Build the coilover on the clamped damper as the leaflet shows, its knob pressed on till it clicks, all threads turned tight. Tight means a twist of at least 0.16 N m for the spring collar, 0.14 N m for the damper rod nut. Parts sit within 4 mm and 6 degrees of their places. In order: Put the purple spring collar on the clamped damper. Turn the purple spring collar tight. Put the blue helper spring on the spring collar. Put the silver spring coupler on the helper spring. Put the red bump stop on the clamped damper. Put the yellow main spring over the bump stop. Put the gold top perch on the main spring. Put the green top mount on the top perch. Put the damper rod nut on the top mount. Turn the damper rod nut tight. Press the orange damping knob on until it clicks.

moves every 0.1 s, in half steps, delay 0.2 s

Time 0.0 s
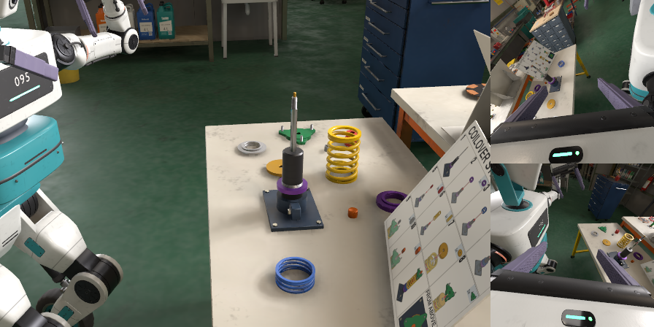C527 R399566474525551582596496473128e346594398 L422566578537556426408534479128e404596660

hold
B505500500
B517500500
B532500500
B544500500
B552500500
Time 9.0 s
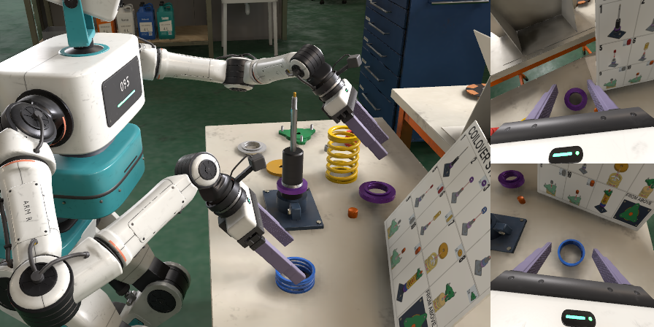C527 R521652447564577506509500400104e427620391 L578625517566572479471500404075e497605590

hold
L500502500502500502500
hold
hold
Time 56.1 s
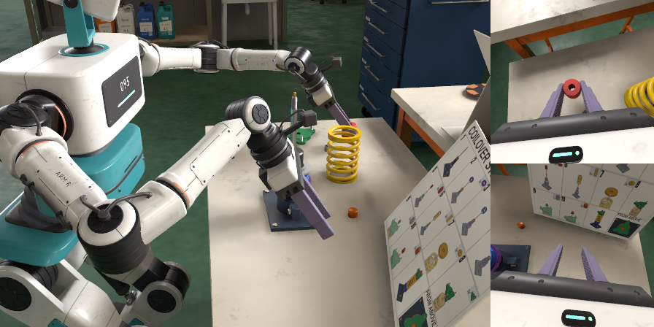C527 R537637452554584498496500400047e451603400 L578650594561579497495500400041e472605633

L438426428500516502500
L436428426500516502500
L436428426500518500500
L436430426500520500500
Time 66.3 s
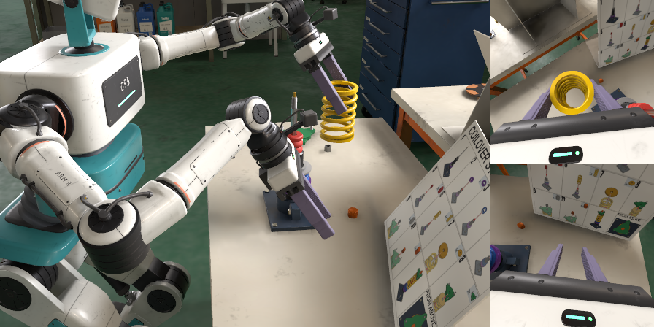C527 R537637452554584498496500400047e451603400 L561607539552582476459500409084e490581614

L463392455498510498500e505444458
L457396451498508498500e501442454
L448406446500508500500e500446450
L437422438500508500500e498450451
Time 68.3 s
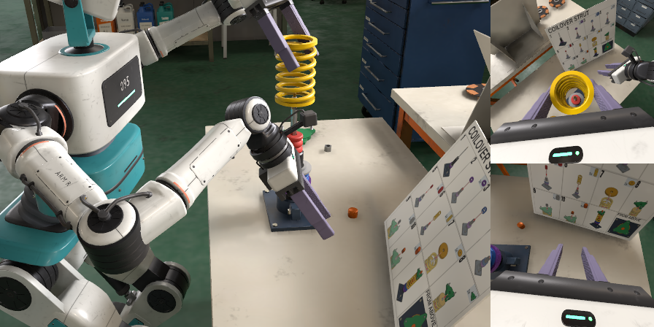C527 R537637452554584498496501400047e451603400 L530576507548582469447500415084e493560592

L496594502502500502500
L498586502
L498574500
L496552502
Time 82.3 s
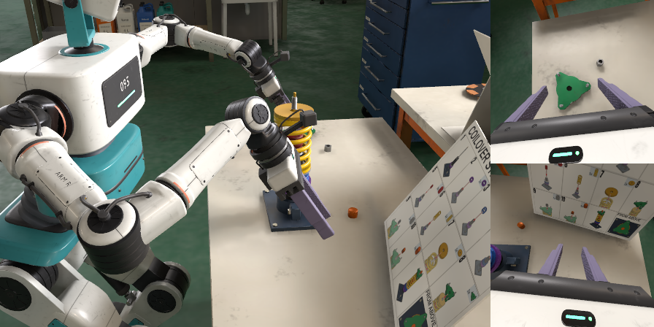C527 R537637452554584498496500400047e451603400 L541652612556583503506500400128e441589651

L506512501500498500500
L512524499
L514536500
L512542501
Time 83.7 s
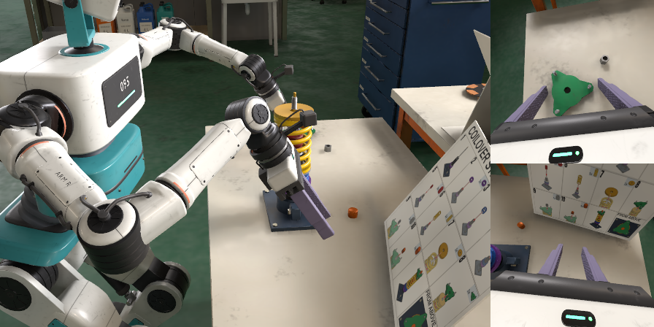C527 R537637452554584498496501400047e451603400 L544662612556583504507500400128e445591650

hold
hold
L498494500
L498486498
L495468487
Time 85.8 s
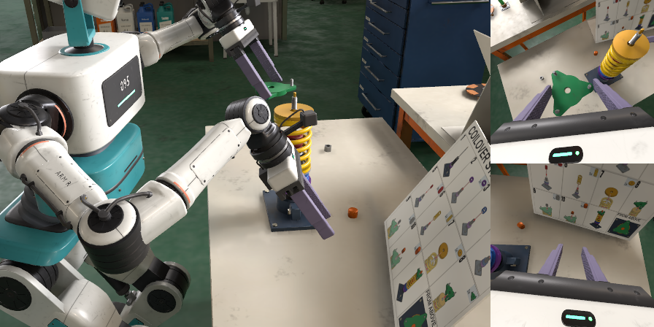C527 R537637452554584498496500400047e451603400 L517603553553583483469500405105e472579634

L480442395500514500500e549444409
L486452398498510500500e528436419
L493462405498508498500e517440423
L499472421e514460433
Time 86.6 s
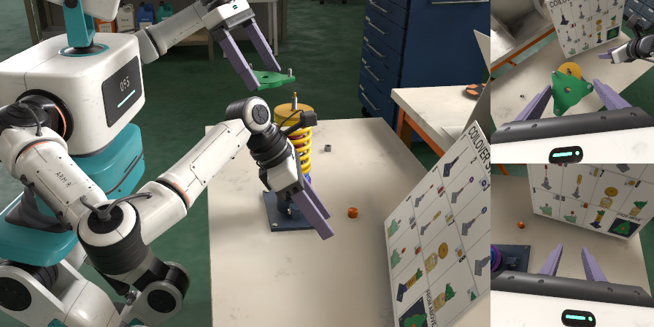C527 R537637452554584498496500400047e451603400 L511585514550583476456500410105e489557600

hold
hold
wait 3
L508500497
L521502490
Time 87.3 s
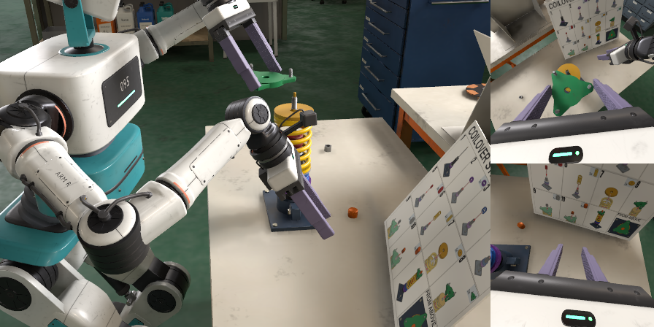C527 R537637452554584498496501400047e451603400 L512585514550583475456500410105e489557599

L536502482
L547502477500498500500
L549506475
L545510477
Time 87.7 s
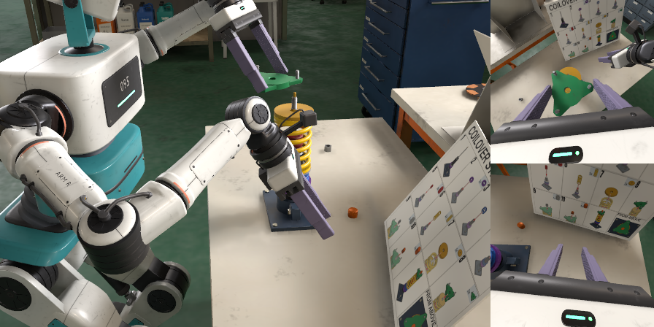C527 R537637452554584498496500400047e451603400 L516585512550583476456500410105e490558597

L532514486
L517518492
L504524496
L500528500
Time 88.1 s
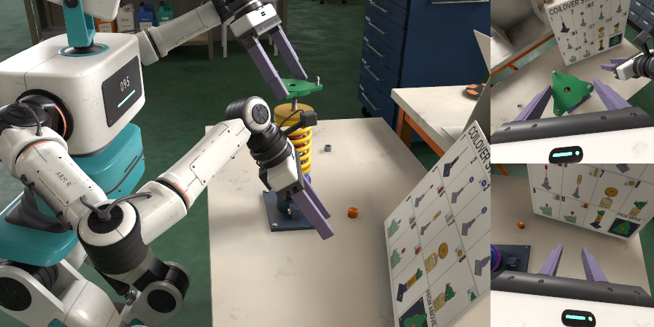C527 R537637452554584498496500400047e451603400 L526588507550583476457500410105e492560593

L500528500
L500528500
L500522500
L498514502
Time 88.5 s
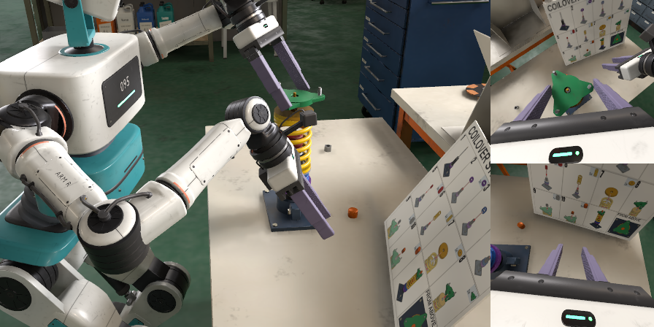C527 R537637452554584498496501400047e451603400 L527594506550583476457500410105e493563594

L498510502
L500506500
hold
hold
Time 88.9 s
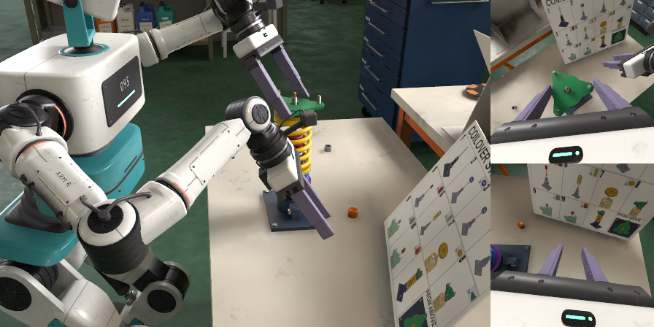C527 R537637452554584498496501400047e451603400 L527598507550583476457500410105e494565595

L500502500500498500516
hold
hold
hold
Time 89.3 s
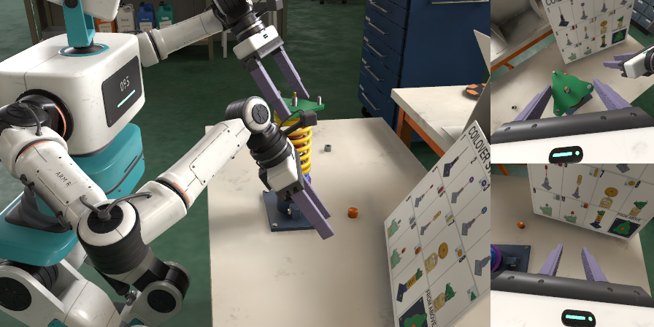C527 R537637452554584498496500400047e451603400 L527598507551583476458500409105e494565594

L500500500
hold
L498496502
L491490505
L480486514
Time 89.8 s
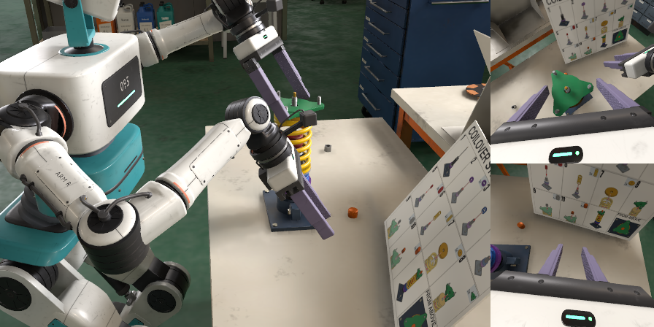C527 R537637452554584498496501400047e451603400 L527598507551583476458500409121e494565594

L469484527
L458490548500496500500
L452504571500492500500
L455520589500490500500
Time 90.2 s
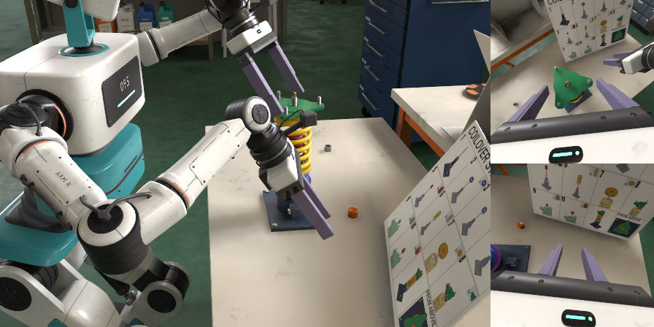C527 R537637452554584498496501400047e451603400 L522596510551583476458500409121e493564597

L464534601502486502500e464516584
L482544605502480502460
L500550603502478500460
L519556601502478500460
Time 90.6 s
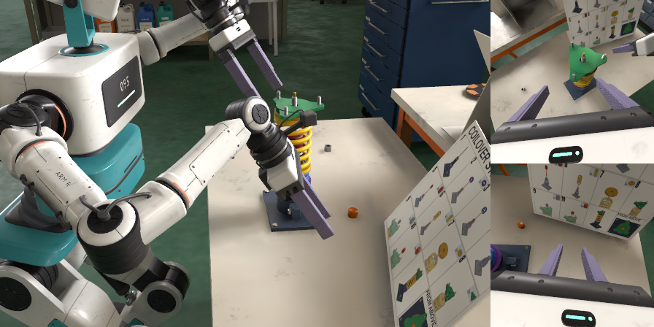C527 R537637452554584498496501400047e451603400 L513599529553582480465500406121e487566613

L535560595500476500460
L548562586500476500460
L558564577502476500464
L564566572502476500500
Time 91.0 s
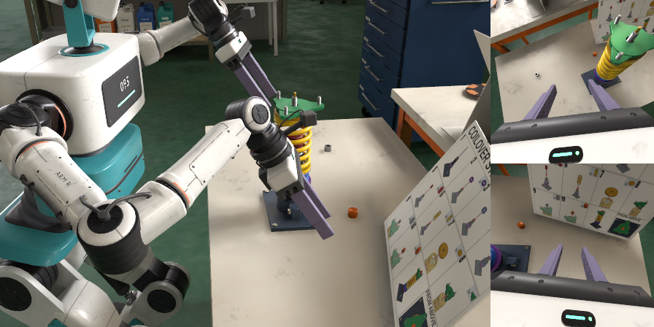C527 R537637452554584498496501400047e451603400 L517611551556582489482500402081e476576630

L569566568500476500500
L571568567500478498500
L573570563500480498500e487518511
L574568559500480498500
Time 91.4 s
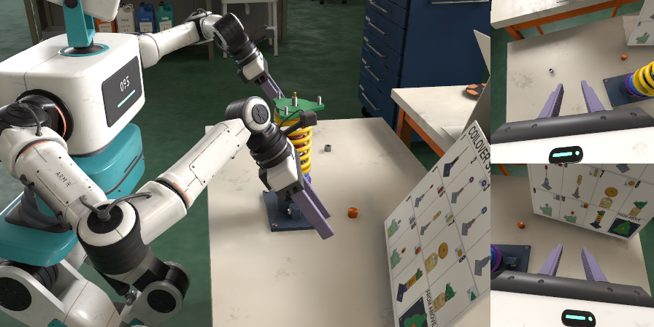C527 R537637452554584498496501400047e451603400 L530626567556583500500500400045e469584637

L576568557500482498500
L572566553500486498500
L567562546500490498500
L554548534
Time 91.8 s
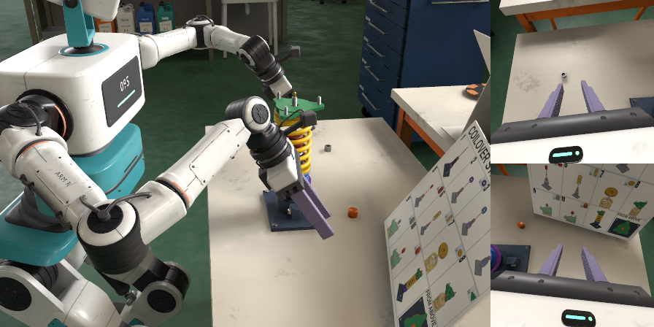C527 R536637452554584498496501400047e451603400 L547642581556582509515500401045e468589638

L538532520
L521516510
L510506503
hold
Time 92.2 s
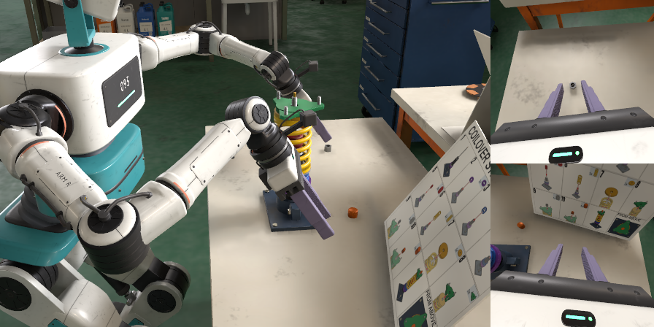C527 R537637452554584498496500400047e451603400 L559653589556582511520500402045e470592637

L500498498
hold
hold
L506508501
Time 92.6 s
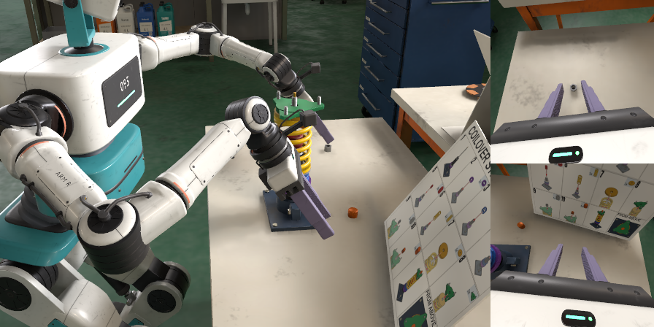C527 R537637452554584498496501400047e451603400 L560654590556582511520500402045e470593637

L512520501
L514530502
L514534502
L508530501
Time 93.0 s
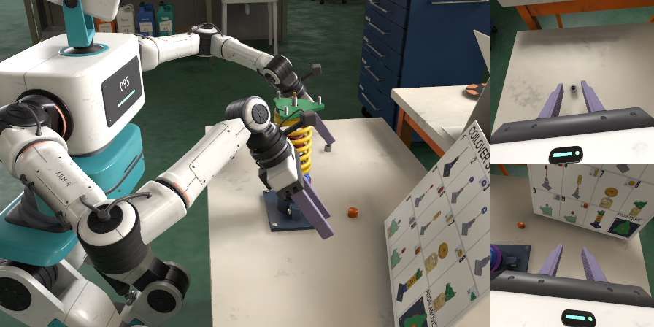C527 R537637452554584498496501400047e451603400 L561656590556582511520500402045e471593636

L502518500
hold
hold
L500500500
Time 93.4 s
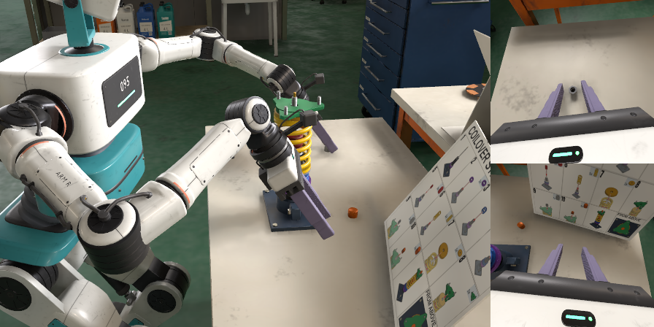C527 R537637452554584498496500400047e451603400 L563662590556582511520500402045e472595635

hold
L500500500500500500467
hold
hold
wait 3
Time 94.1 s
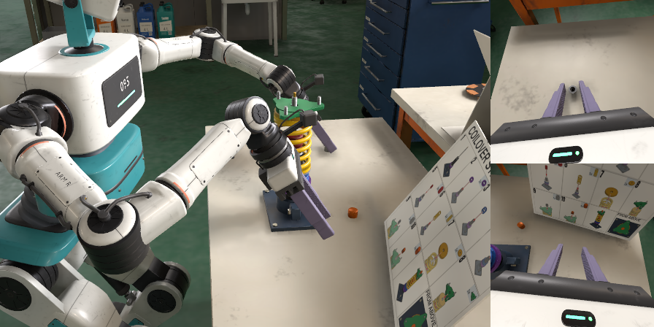C527 R537637452554584498496501400047e451603400 L563662590556582511520500402024e472595635

hold
L498492496500500500492
L495480491
L486458478
L480436465500502500500e506476497
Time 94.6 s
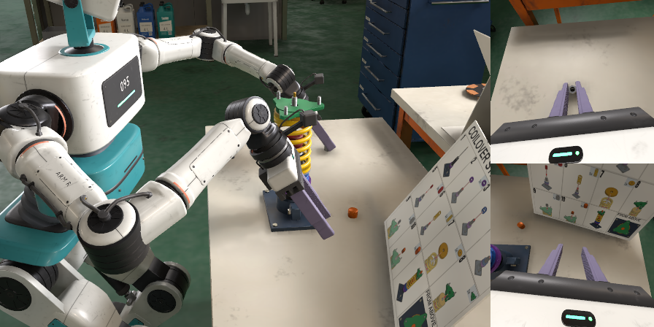C527 R537637452554584498496500400047e451603400 L562661590556582511520500402018e472595635

L471418450500504500500e511468493
L462408441500506500500
L459404437500506500500
L459404435500506502500
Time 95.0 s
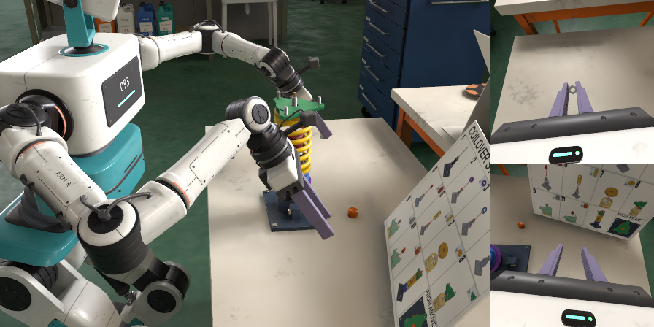C527 R537637452554584498496500400047e451603400 L557645581557582510517500402018e473591635

L459406433500508502500
L459406433500510500500
L458408431500510500500
L456410426500508502500e532446451
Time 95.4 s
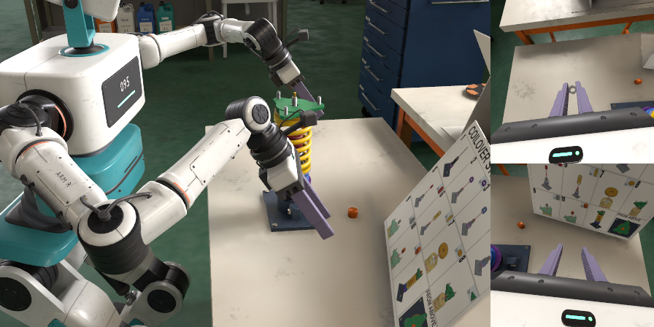C527 R537637452554584498496500400047e451603400 L548624566558582506511500401018e478584630

L458412425502508502500
L457416423500510500500
L455422416500510500500e519434438
L456426412500508500500e504408434
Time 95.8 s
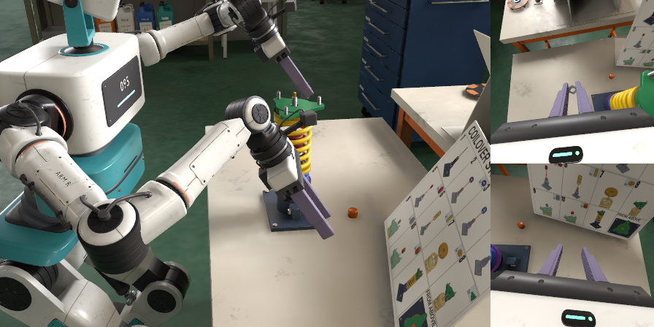C527 R537637452554584498496500400047e451603400 L538604550558582503504500400018e485573620

L456436406500506500500e496408429
L457450400498506500500e495422423
L463466401498506500500e499444417
L468478410e503466420
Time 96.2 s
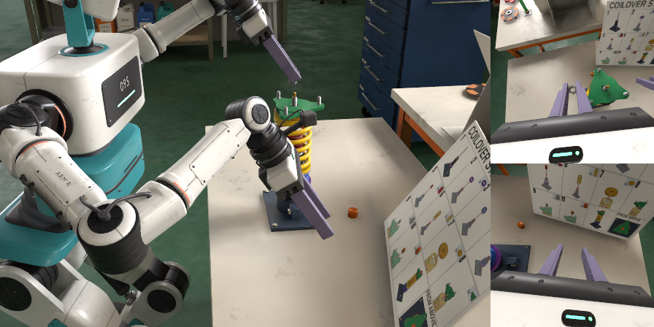C527 R536637452554584498496500400047e451603400 L528588530558582500499501400018e486555605

L478490431e503482438
L487496456
L494500481
L498500496500502500500
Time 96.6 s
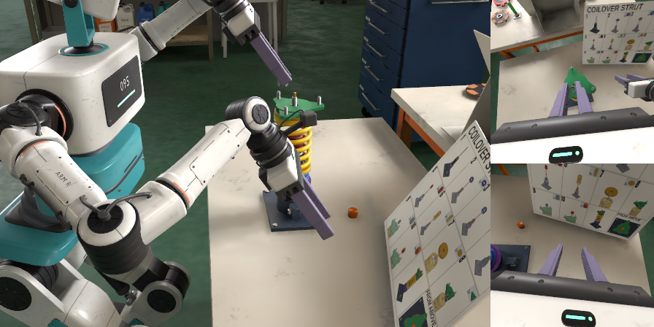C527 R537637452554584498496500400047e451603400 L522584512558582499497500400018e487546587

hold
L502500500
hold
L508502499
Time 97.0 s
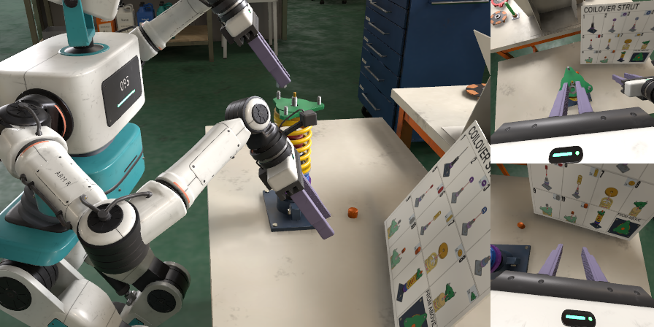C527 R537637452554584498496500400047e451603400 L521584510558582498496500400018e487546585

L516504500
L526508499
L530512499
L524516499
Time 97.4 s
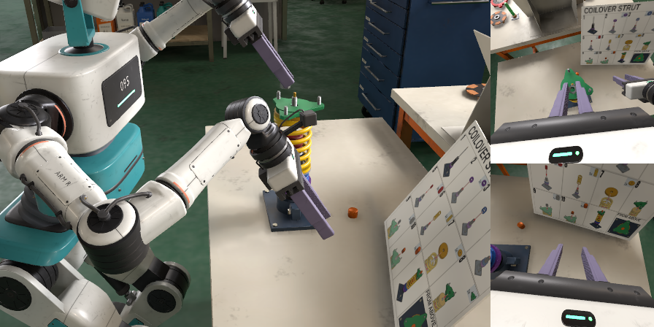C527 R537637452554584498496501400047e451603400 L524585510558582498496500400018e487546585

L514518500
L504520500
L500522500
L500520500
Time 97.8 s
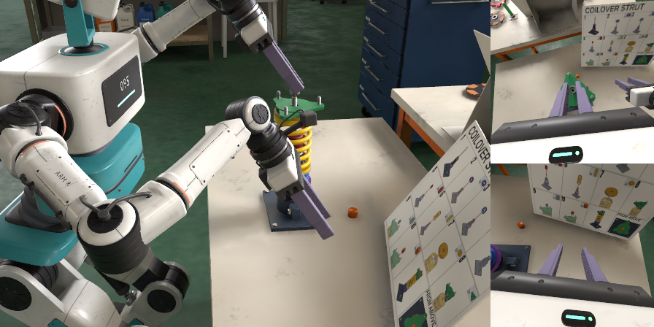C527 R537637452554584498496500400047e451603400 L528589510558582498496500400018e489549585

L500516500
L500512500
L500508500500502500500
L500504500500514500500
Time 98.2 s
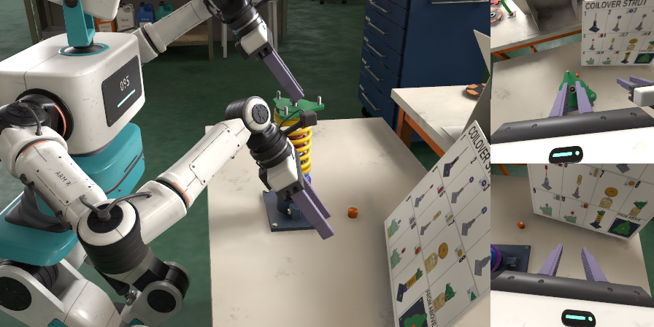C527 R537637452554584498496501400047e451603400 L528593510558582498496500400018e490550586

L500502498500528500500
L500504496500538500500
L500502496500542500500
L500502496500540500500
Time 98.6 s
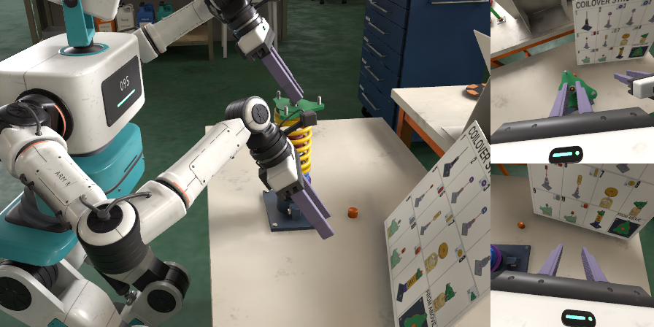C527 R537636452554584498496501400047e451603400 L528593510557582489481500402018e490552590

L500502496500534500500
L500502498500520500500
hold
hold
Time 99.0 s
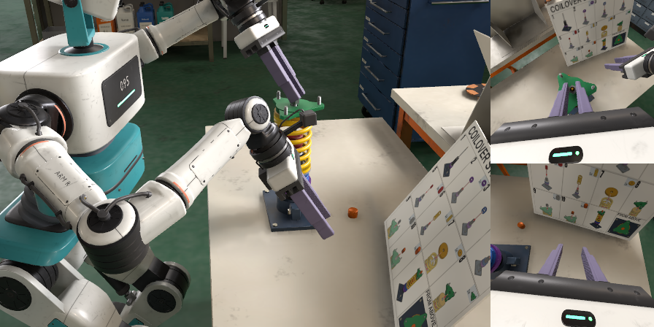C527 R536637452554584498496501400047e451603400 L528593509552582474455500411018e490557599

L500502500500500500513
hold
hold
hold
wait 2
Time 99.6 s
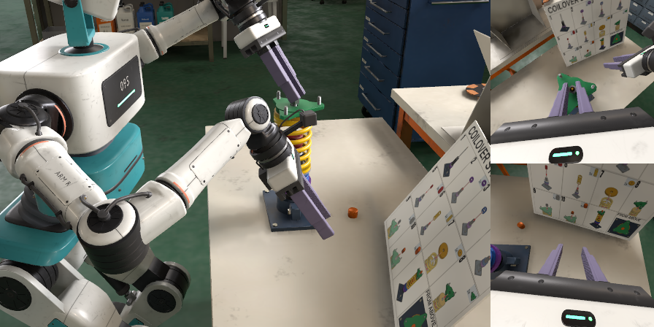C527 R537637452554584498496501400047e451603400 L528593509551582474454500411029e490558599

L502500500500498502500
L502502500505490511500
L502502500509482523500
L502502502510464533500
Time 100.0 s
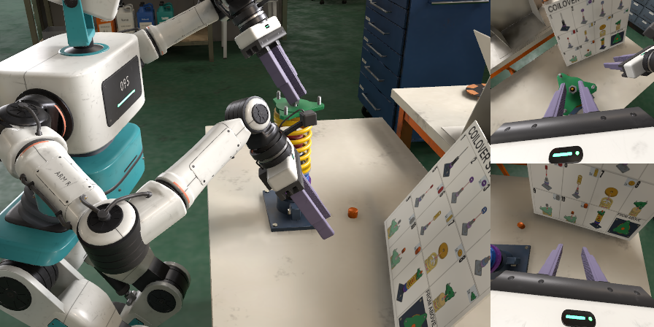C527 R537636452554584498496500400047e451603400 L528594509550583475455500410031e490558599

L502506504511444542500
L499506506507430541500e500478415
L495504506502422534500e490470432
L493502505497416528500
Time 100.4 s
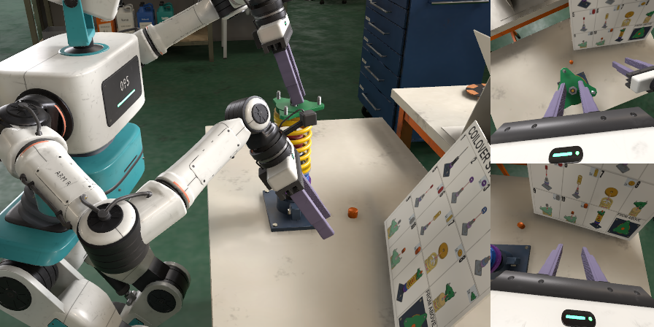C527 R537637452554584498496500400047e451603400 L528595510530595495488499401031e492554585

L492502503493414525500e488480466
L492504499490414521500e488484483
L492500497488412515500
L494502497491412509500
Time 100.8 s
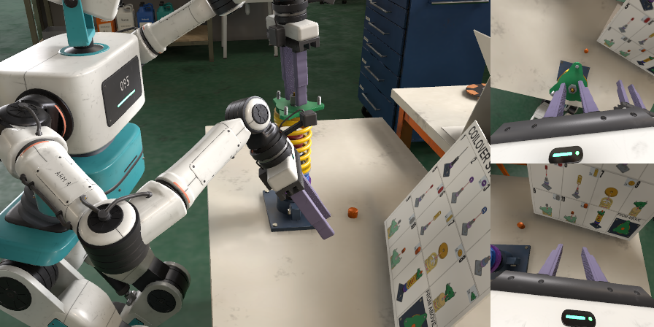C527 R537637452554584498496500400047e451603400 L527595511507600504551500414031e489549573

L498502500496418504500
L500500500500438500500
L500500500500460500500
L500500498500480500500
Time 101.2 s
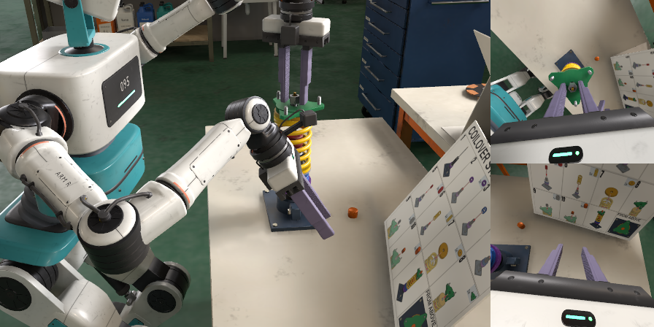C527 R537637452554584498496500400047e451603400 L526596510500600500592500461031e489548573

hold
hold
hold
L500500500500460500500
L500500500500424500484
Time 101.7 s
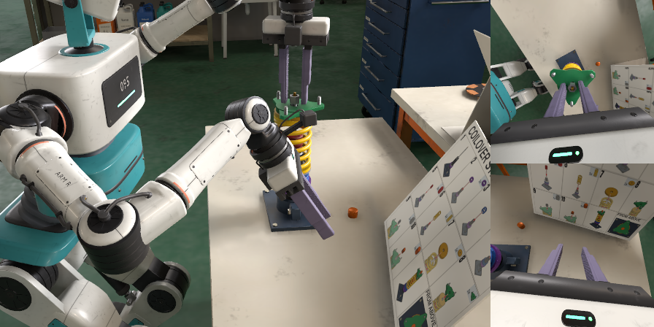C527 R537637452554584498496501400047e451603400 L526596510500600500597500474031e488547572

L500500502500432500500e486478500
L498500500500462500500e478468497
L498498500500524500500e486482496
L500500500500584500500
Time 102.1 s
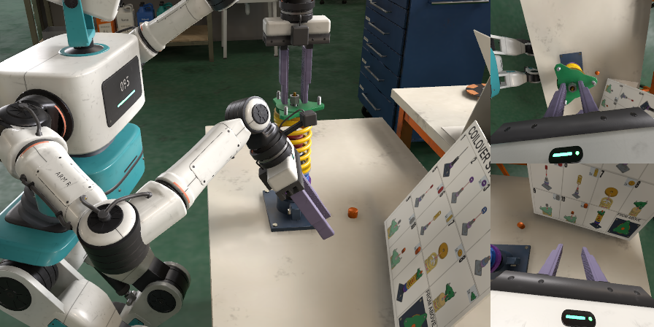C527 R537637452554584498496501400047e451603400 L526596510500600500599500514031e487545572

L498500500500610502500
L498500500500614502500
L498500500500614500496
L498500500500614500500
